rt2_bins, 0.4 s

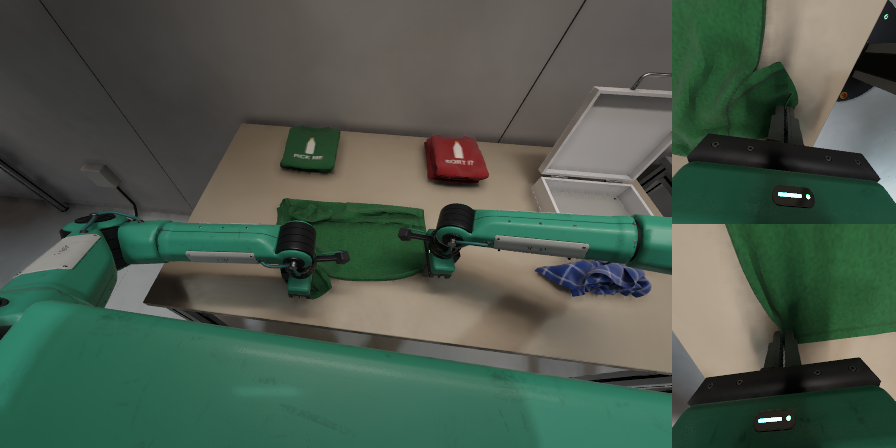R 458 -191 819, -3 0 -100, 100 6 -3, 4. L 362 120 830, -3 0 -100, -100 -6 3, 3. Base. Head 8 55. Camera 127 10 1474, 56 8 -82, 14 -99 0

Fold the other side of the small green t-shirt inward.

0 134 128 140 128 148 128 240 146 130 163 128 148 129 255 128 128 128 128 128
